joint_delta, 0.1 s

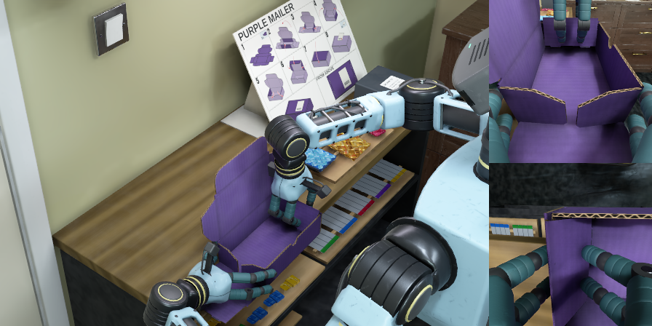R joints 76 14 -84 87 72 -102 -24, 460 -36 843, 2 -19 -98, -10 98 -19, 23, tips 18 -21 130, 19 18 128, -19 18 129, -19 -21 130. L joints 6 35 -9 94 107 -77 9, 444 145 827, 8 -95 -29, -100 -9 1, 112, tips 18 69 129, 19 -69 130, -19 -69 129, -19 69 130. Torso joints 630. Base. Camera -275 907 1879, 54 -58 -61, -73 -69 1

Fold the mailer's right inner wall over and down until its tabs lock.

R489530520526508528493499t500500499i500499500m500499499r500501500 L500500500501499501501495t500497502i500507502m500500499r500500500
